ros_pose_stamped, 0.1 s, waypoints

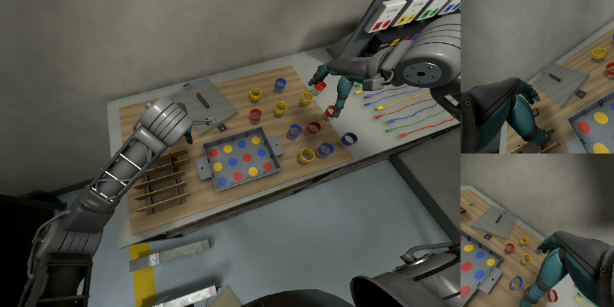R 445 -375 326, 0 1 -100, 100 0 0, 96, tips 15 -12 123, 21 106 124, 4 106 125, -13 107 122. L 537 13 225, 0 0 -100, -100 0 0, 69, tips 15 -5 124, 24 -87 126, 6 -90 125, -10 -40 66. Base. Camera 216 -20 698, 38 -14 -91, -34 -94 0
right_pose: {position: {x: 0.4447, y: -0.3752, z: 0.3265}, orientation: {x: -0.707, y: -0.707, z: -0.004, w: 0.002}}
right_gripper: {position: 0.0960}
right_thumb: {thumb_x: 0.0149, thumb_y: -0.0120, thumb_z: 0.1231}
right_index: {index_x: 0.0211, index_y: 0.1056, index_z: 0.1242}
right_middle: {middle_x: 0.0039, middle_y: 0.1063, middle_z: 0.1253}
right_ring: {ring_x: -0.0126, ring_y: 0.1067, ring_z: 0.1216}
left_pose: {position: {x: 0.5372, y: 0.0126, z: 0.2248}, orientation: {x: -0.706, y: 0.708, z: 0.000, w: 0.000}}
left_gripper: {position: 0.0688}
left_thumb: {thumb_x: 0.0152, thumb_y: -0.0046, thumb_z: 0.1243}
left_index: {index_x: 0.0240, index_y: -0.0873, index_z: 0.1257}
left_middle: {middle_x: 0.0058, middle_y: -0.0896, middle_z: 0.1254}
left_ring: {ring_x: -0.0102, ring_y: -0.0403, ring_z: 0.0664}
base: {forward: 0.0000, left: 0.0000, turn_left: 0.000}

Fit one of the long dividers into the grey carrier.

right_pose: {position: {x: 0.4451, y: -0.3749, z: 0.3261}, orientation: {x: -0.707, y: -0.707, z: 0.000, w: 0.000}}
left_pose: {position: {x: 0.5340, y: 0.0372, z: 0.2035}, orientation: {x: -0.707, y: 0.707, z: 0.000, w: 0.000}}
left_gripper: {position: 0.0542}
left_thumb: {thumb_x: 0.0153, thumb_y: -0.0135, thumb_z: 0.1243}
left_index: {index_x: 0.0235, index_y: -0.0792, index_z: 0.1255}
left_middle: {middle_x: 0.0058, middle_y: -0.0816, middle_z: 0.1253}
left_ring: {ring_x: -0.0102, ring_y: -0.0403, ring_z: 0.0663}
